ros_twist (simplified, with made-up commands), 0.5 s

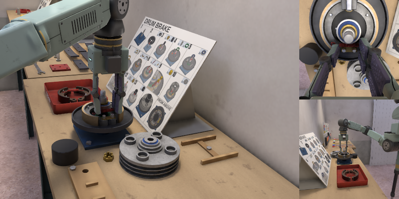R 636 16 101, 0 0 -100, 93 37 0, 38. Base. Camera 672 -670 410, 9 92 -39, 100 -7 7

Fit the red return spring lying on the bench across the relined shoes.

twist: {linear: {x: -0.001, y: 0.001, z: -0.010}, angular: {x: 0.00, y: 0.00, z: 0.00}}
gripper: {position: 0.035}
cmd_vel: {linear: {x: 0.000, y: 0.000}, angular: {z: 0.000}}
